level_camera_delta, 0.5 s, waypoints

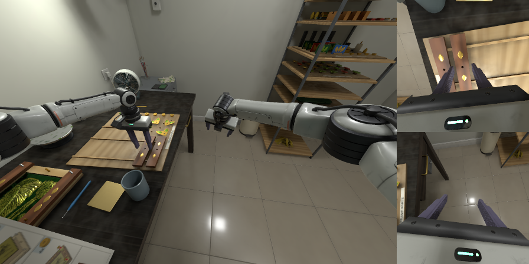R 104 443 525, 7 85 52, 93 14 -35, 96. L -270 478 450, 0 100 0, -100 0 8, 55. Base. Camera 529, 0 65 76, 100 0 0

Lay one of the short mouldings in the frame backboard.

R500500500 L500519501500500500460
